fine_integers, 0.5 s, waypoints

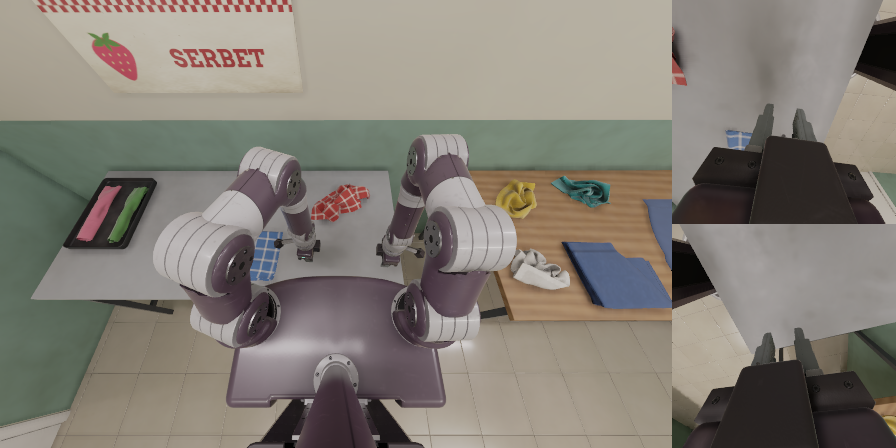R 281 -184 921, 0 0 -100, 100 -8 0, 30. L 300 99 923, 1 0 -100, -100 8 -1, 30. Base. Head 0 62. Camera 7 -2 1727, 47 0 -88, 0 -100 0
28087,-18391,92111,23064,21314,58,3008,29978,9882,92329,-21304,23039,-81,2992,0,0,0,8,10834

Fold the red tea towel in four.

38832,-15530,90291,20857,23453,83,3308,38136,9622,90405,-21563,22813,-10,3292,-2,31,1,12,10832
